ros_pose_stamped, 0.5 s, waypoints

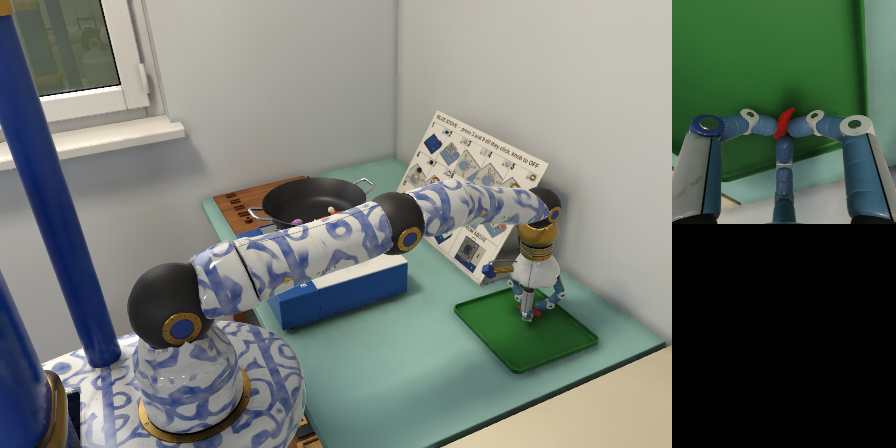R 741 58 11, 11 1 -99, 81 58 9, 12, tips 0 -16 133, 12 7 132, -10 6 129. Base. Camera 55 -609 738, 32 81 -50, 92 -39 -5
pose: {position: {x: 0.7406, y: 0.0582, z: 0.0108}, orientation: {x: 0.457, y: 0.888, z: 0.027, w: 0.046}}
gripper: {position: 0.0117}
thumb: {thumb_x: 0.0000, thumb_y: -0.0163, thumb_z: 0.1328}
index: {index_x: 0.0115, index_y: 0.0065, index_z: 0.1320}
middle: {middle_x: -0.0102, middle_y: 0.0065, middle_z: 0.1293}
base: {forward: 0.0000, left: 0.0000, turn_left: 0.000}

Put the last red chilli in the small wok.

pose: {position: {x: 0.7388, y: 0.0588, z: 0.0092}, orientation: {x: 0.458, y: 0.888, z: 0.026, w: 0.040}}
gripper: {position: 0.0183}
thumb: {thumb_x: 0.0000, thumb_y: -0.0188, thumb_z: 0.1329}
index: {index_x: 0.0144, index_y: 0.0082, index_z: 0.1321}
middle: {middle_x: -0.0126, middle_y: 0.0079, middle_z: 0.1302}
base: {forward: 0.0000, left: -0.0001, turn_left: 0.000}
